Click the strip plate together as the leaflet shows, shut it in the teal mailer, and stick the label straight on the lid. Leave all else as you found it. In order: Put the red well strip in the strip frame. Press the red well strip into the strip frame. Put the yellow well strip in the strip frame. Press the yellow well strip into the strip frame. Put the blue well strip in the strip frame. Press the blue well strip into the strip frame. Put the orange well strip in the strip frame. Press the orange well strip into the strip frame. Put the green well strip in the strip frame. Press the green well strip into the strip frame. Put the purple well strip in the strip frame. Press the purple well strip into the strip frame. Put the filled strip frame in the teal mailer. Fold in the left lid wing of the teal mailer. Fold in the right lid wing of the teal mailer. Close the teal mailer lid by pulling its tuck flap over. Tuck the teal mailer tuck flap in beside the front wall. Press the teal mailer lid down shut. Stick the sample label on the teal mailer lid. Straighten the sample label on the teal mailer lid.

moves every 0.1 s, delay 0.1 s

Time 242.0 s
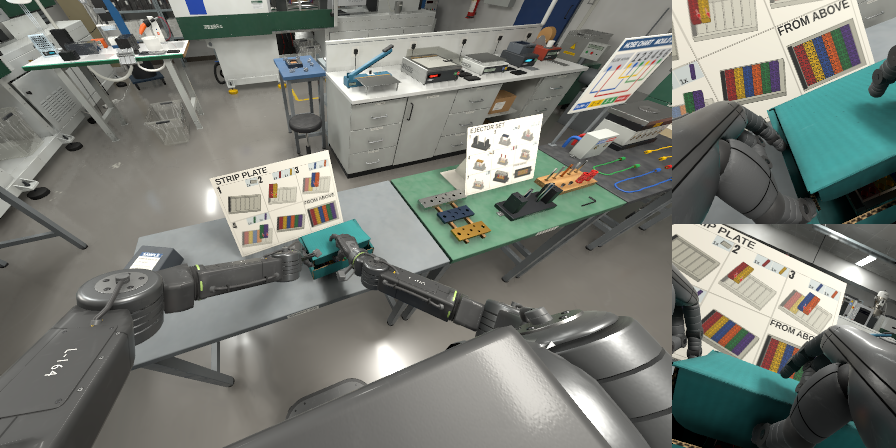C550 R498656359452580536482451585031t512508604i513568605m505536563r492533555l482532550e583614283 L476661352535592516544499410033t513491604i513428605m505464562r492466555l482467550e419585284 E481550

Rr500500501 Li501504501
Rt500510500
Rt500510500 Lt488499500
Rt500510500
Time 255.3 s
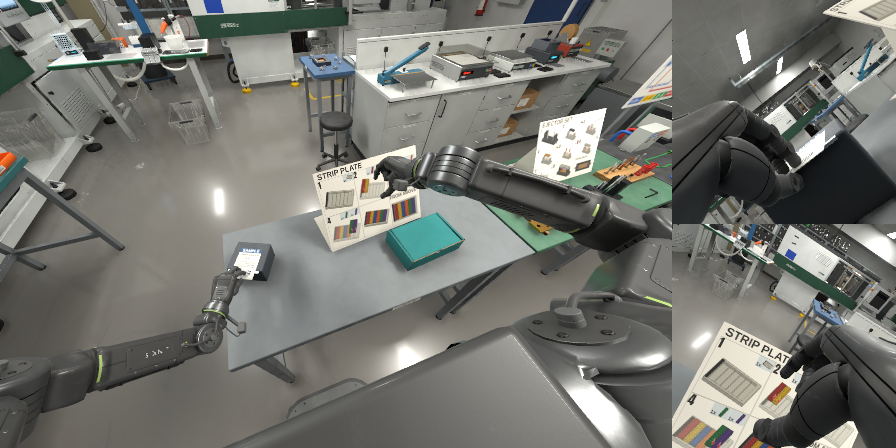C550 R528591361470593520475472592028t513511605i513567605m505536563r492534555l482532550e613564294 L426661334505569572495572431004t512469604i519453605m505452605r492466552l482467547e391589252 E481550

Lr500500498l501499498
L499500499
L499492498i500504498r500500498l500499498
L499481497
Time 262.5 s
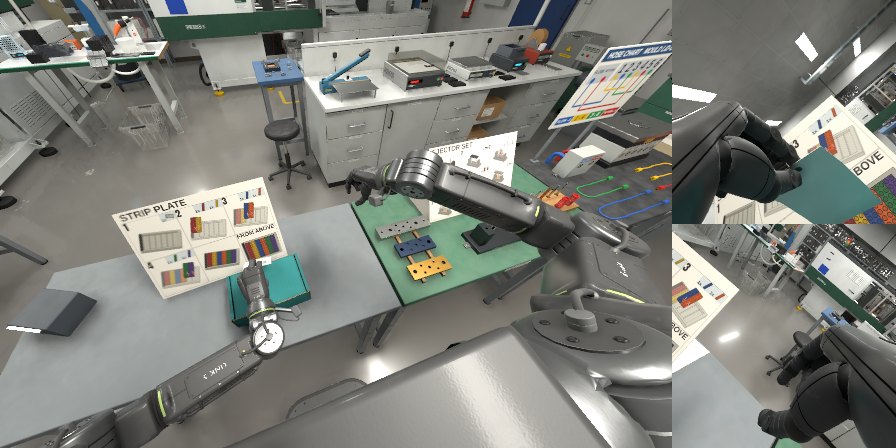C551 R510598358476596514444475579015t513520604i513559605m505536562r492534555l482533549e601576304 L446637330466550580519587454000t513466604i520458605m506456605r492464547l482465543e409613237 E481550

R450518489503475492500
R450519489504475492500
R450521489504475492500
R451522489505475492500
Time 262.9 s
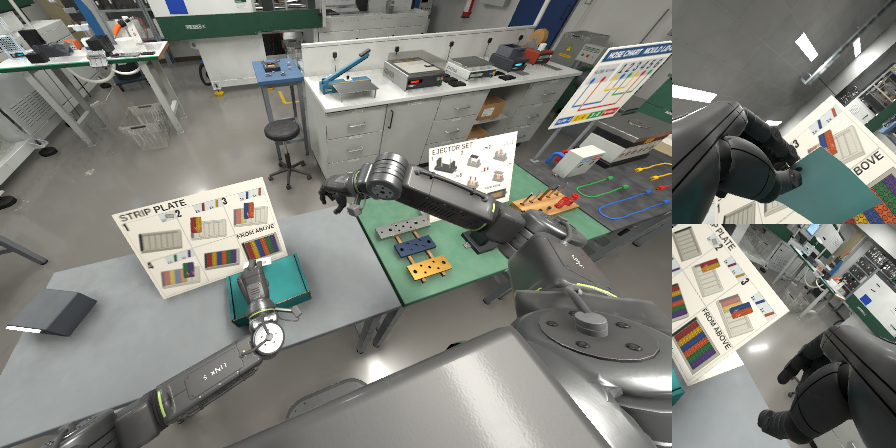C551 R495604355482598511423479560017t513519604i513560605m505536562r492534556l482533550e590582311 L446637330466550580519587454000t513466604i520458605m506456605r492464547l482465543e409614237 E481550

R452524489506475493500
R453525488506475493500
R453526488507476494500
R454528488508476494500
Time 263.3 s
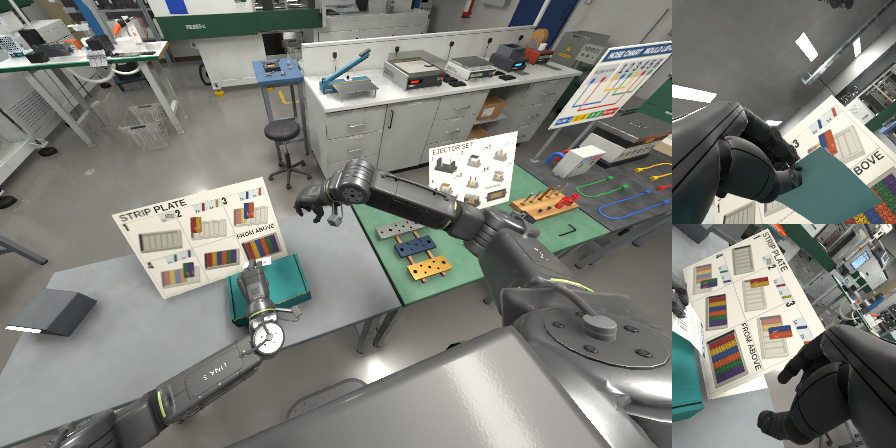C551 R480612352487598512408484537017t513518604i513561605m505536562r492534556l482533550e577585317 L446637330466550580520587454000t513466604i520458605m506456605r492464547l482465543e409614237 E481550

R455530489508476495500
R455531489508476495500
R455531489509475495500
R456531489509475495500
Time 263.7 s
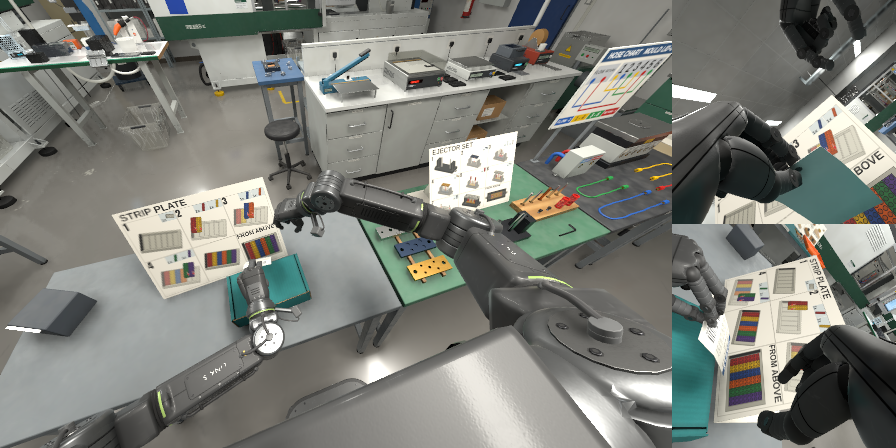C551 R466621349490598517401488511017t513518604i513561605m505536562r492534556l482533550e564588319 L446637329466550580520587454000t513466604i520458605m506456605r492464547l482465543e409614237 E481550

R456531489509475496500
R456531489509476496500
R457530489509476496500
R461527490508479496500
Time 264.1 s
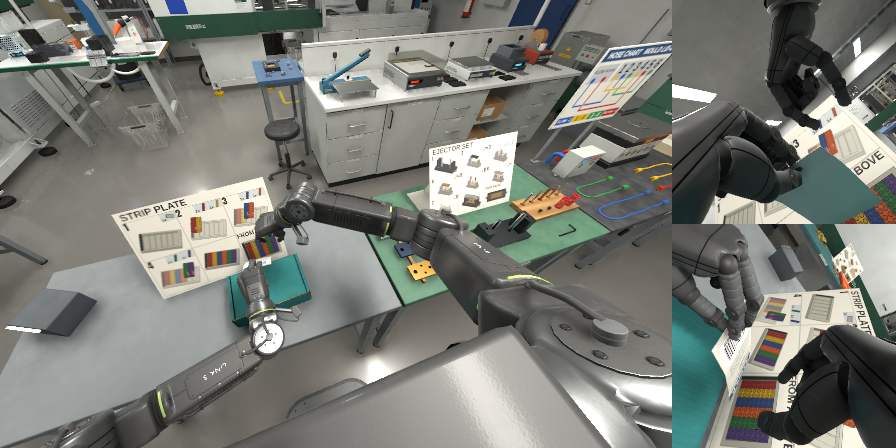C551 R452631346490597523402494483017t513518604i513561605m505536562r492534556l482533550e550590320 L446637329466550580520587454000t513466604i520458605m506456605r492464547l482465543e409614237 E481550

R468522492507482497500
R479515494505488498500
hold
hold
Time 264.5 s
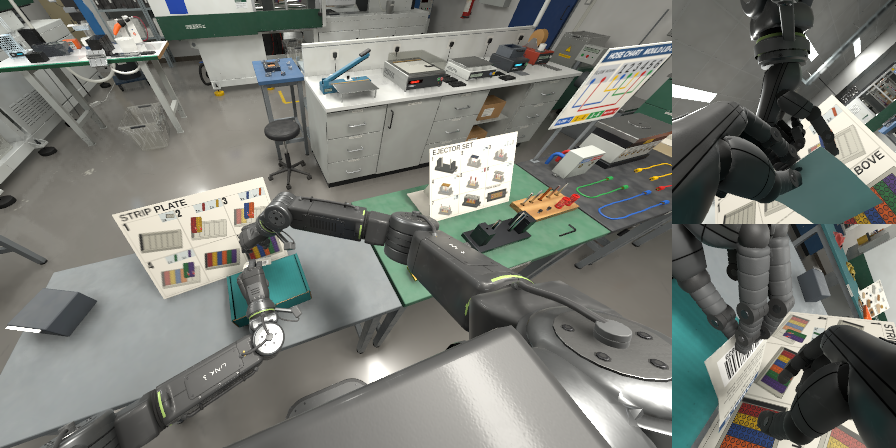C551 R442638344488595528407499463017t513518604i513561605m505536562r492534556l482533550e538590319 L446637329466550580520587454000t513466604i520458605m506456605r492464547l482465543e410614237 E481550

hold
hold
hold
hold
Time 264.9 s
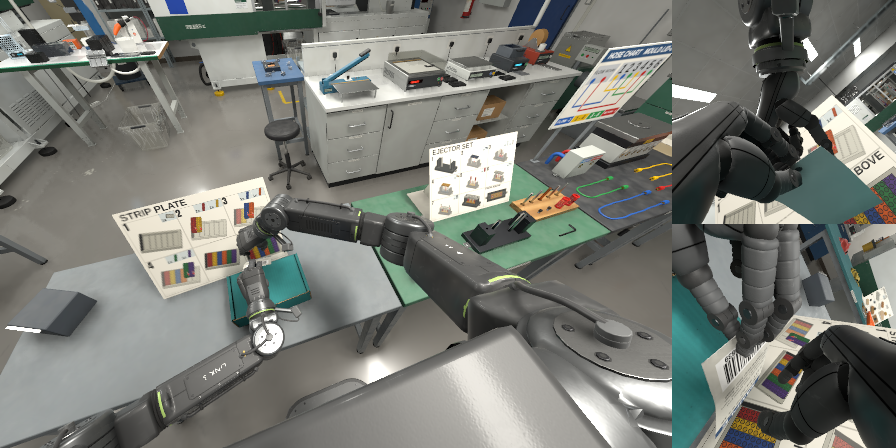C551 R440639344488595529408500461017t513518604i513561605m505536562r492534556l482533550e536590319 L446637329466550580520587454000t513466604i520458605m506456605r492464547l482465543e409613237 E481550

hold
hold
R502499499
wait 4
L501504499
L501510499e507505496
